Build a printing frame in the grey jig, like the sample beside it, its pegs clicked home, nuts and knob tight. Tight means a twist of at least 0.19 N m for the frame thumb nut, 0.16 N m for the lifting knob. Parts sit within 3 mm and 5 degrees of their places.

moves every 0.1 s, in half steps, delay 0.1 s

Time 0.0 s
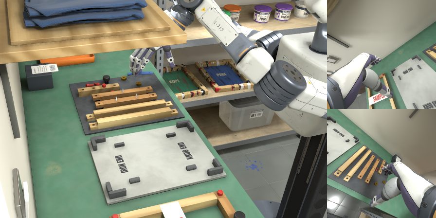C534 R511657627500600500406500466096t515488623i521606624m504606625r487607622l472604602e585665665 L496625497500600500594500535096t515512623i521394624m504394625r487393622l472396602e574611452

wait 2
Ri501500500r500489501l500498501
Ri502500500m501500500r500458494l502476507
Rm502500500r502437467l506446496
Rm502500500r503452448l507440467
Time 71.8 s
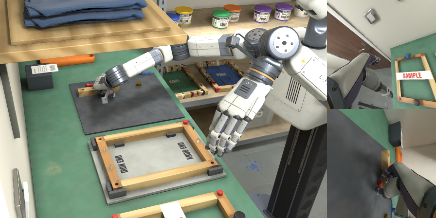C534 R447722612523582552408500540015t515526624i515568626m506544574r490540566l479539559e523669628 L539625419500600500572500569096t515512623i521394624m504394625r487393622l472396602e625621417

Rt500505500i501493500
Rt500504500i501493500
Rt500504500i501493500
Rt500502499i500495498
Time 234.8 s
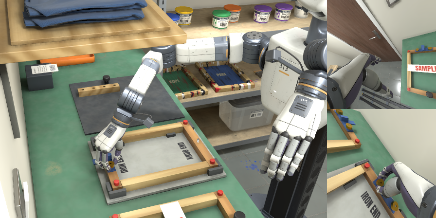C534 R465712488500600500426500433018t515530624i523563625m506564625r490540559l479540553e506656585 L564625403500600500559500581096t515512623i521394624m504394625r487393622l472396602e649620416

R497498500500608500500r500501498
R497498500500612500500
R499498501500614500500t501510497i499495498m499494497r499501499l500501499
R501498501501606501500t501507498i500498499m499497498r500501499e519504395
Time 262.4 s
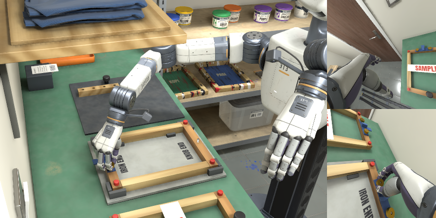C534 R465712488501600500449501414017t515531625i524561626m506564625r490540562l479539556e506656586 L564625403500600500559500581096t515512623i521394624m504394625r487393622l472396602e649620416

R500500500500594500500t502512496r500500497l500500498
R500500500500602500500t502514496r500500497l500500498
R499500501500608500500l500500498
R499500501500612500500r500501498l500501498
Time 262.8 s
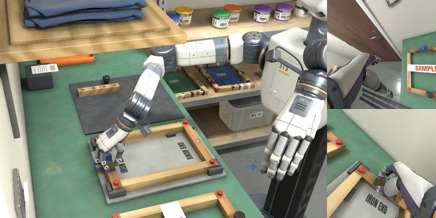C534 R465712488501600500407500464017t515531624i524562626m506564625r490540559l479540553e506658581 L564625403500600500559500581096t515512623i521394624m504394625r487393622l472396602e649620416

R499500501501612501500t502512497m500494498e514504398
R499500501503606500500t501507498i499495498m500496499
R501500501503568500500t500503500i500498500m500499500
R501500501500520500500t500499500i500502500m500501500r500499501l500499501
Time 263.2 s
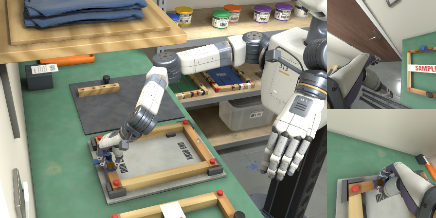C534 R464712488500600500407500537018t515530625i524561625m506564625r490541557l479541552e509659562 L564625403500600500559500581096t515512623i521394624m504394625r487393622l472396602e649620416

R500500503500460500500t500498500i500503500m500503500
R500500503500416500500t500495500i500505500m500505500e481490582
R500500503500392500500i499506500m500505500r500500502l500500502
R500500500500386500500i499504500m500501500r500501505
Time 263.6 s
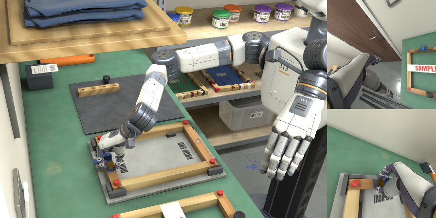C534 R464712488500600500400500506026t515526625i525566626m506568625r491540558l478540553e508659566 L564625404500600500559500581096t515512623i521394624m504394625r487393622l472396602e649620416

R501500499499388499500l501499505
R501498499499392499500r500500504e497492565
R500498500497402500500l500500504e497482545
R499498501497410500500r499500502l500500502
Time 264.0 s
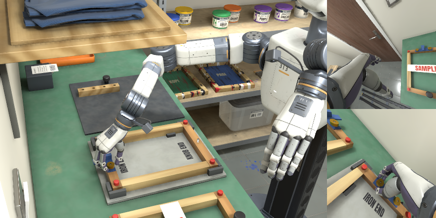C534 R465712488501600501424502435029t515525625i524569626m506568625r491540564l479539558e506658583 L564625404500600500559500581096t515512623i521394624m504394625r487393622l472396602e649620416

R499498499497418500500t500501500
R499500499497420500500r500500501
R499500499497420500500r500500501
R500500500500416500500t500507500i500494500m501495500
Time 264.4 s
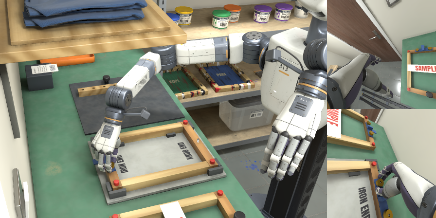C534 R464712488501600501472501404028t515525625i524569626m506568625r490540565l479539559e506658585 L564625404500600500559500581096t515512623i521394624m504394625r487393622l472396602e649620416

R500500500500410500500
R501500499500412500500t500506500i500493500m500495500
R501500499499440501500t500503499i500497499m500499499
R501500499499482501500t500508497i499495498m500498498r500500499
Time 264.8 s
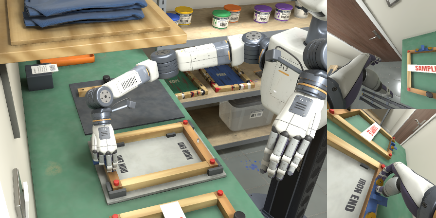C534 R464712488501600500530500405020t515529625i524564626m506564626r490540566l479539559e507661572 L564625404500600500559500581096t515512623i521394624m504394625r487393622l472396602e649620416

R500500500500534500500t501515495i499494498m500496498r500500497l501500498e496496544
R499500501500572500500t501517495i499494498m500495498
R501498501500564500500t501512497i499495499m500497499r500500497l501500497
R501498499499532501500t502511497m500496499r500500497
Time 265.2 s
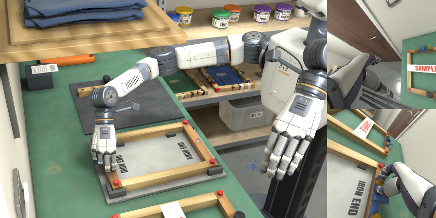C534 R464712488500600501504501400018t514531624i524564626m507564625r490540563l479539557e506660577 L564625404500600500559500581096t515512623i521394624m504394625r487393622l472396602e649620416

Rt503511497i499493498r500500497l501500497
Rt503512497m499495498r500500497
Rt503514496m499495498r500501497l500500498
R500500500500510500500r500501497l500500498
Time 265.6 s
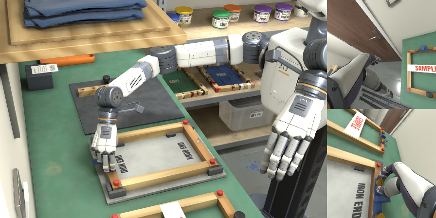C534 R464712488500600500497500400018t514530624i524563625m506563625r490540560l480539554e506660581 L564625404500600500559500581096t515512623i521394624m504394625r487393622l472396602e649620416

R500500500500538500500l500501498
R500500500500564500500r500501498
R500500500500578500500i498493498l500501499
R500498500500582500500
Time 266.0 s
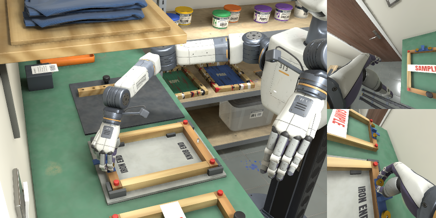C534 R464712488500600500467500406018t514531624i524563626m506563625r490541557l479540552e506658584 L564625404500600500559500581096t515512623i521394624m504394625r487393622l472396602e649620416

R500500500500582500500t503515496i498492498r499501499l500501499
R500500500500590500500m500495498
R500500500500600500500r500502499l500501500
R497500500500606500500i499491497l500501500
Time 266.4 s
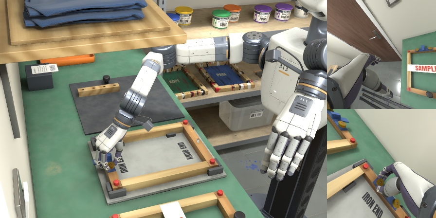C534 R465712488500600500419500442018t515531624i524564626m506563625r490542556l478541551e506656584 L564625404500600500559500581096t515512623i521394624m504394625r487393622l472396602e649620416

R497500500500610500500
R499500501500612500500e509500402
R500500500500614500500i498492498
R500498500500586500500t501507498i499496499m500498499
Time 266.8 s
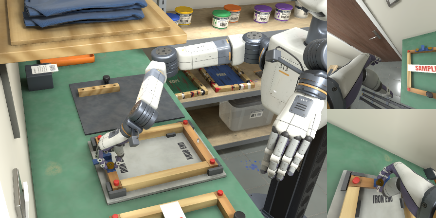C534 R464712488500600499401500514017t515531625i524563625m506563624r490543556l478542551e507657569 L564625403500600500559500581096t515512623i521394624m504394625r487393622l472396602e649620416

Rt500499500i500501500m500501500
R499500501501484499500t500497500i500502500m500502500
R499500501501432499500t501496500i500504500m500504500
R500500503500400500500t501496500i500504500m500504500e481490593
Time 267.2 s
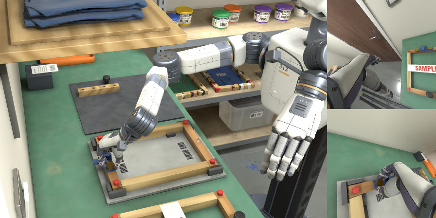C534 R464712488501600500405501530022t515528625i524565626m506565625r490543556l478542551e509658560 L564625403500600500559500581096t515512623i521394624m504394625r487393622l472396602e649620416

R501500501500388500500t500497500m500502500r500499501l500499501
R503500500500388500500r500499502l500500503
R501502499499388499500r500498506l500499504
R500500500497396500500m500500501r500499504l501497504e499488558
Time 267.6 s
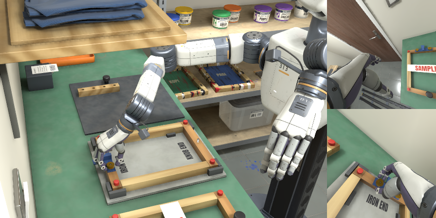C534 R465712488501600501410501456029t515525625i524569626m506568625r490542557l478541553e506657578 L564625404500600500559500581096t515512623i521394624m504394625r487393622l472396602e649620416

R499498501497408500500r500499507l501498505
R500498500497416500500i499499500r500499505
R500500497497418500500t500501500r500499503
R499500499499422499500m500501500r500500501l500500501
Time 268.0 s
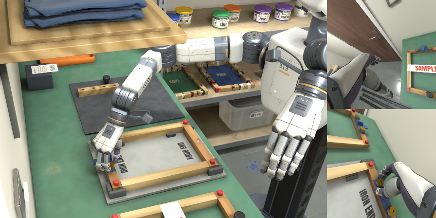C534 R465712488500600501454501411029t515525625i524568626m506568626r490540565l479539558e506656586 L564625404500600500559500581096t515512623i521394624m504394625r487393622l472396602e649620416

R500500500499420499500t500506500i500494500m500495500l500500501
R500500500500414500500t500506500
R500502500500410500500t500506500i500493500m500494500
R501500499499426501500t500501499i500498499m500499499
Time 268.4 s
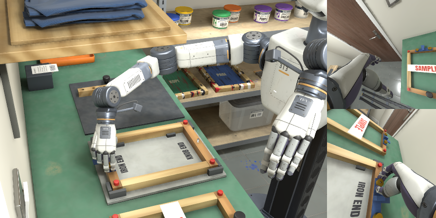C534 R464712488501600501511501401020t515529625i524564626m506564626r490540566l478539559e506660579 L564625404500600500559500581096t515512623i521394624m504394625r487393622l472396602e649620416

R501500499499460501500t499507498i499496499m500497499
R499500501500508500500t500513496i499495498m500495498r500500497l501500497e497494511
R499500501500554500500t500517495i499494498m500494498e490494561
R499500501501582501500r500500497
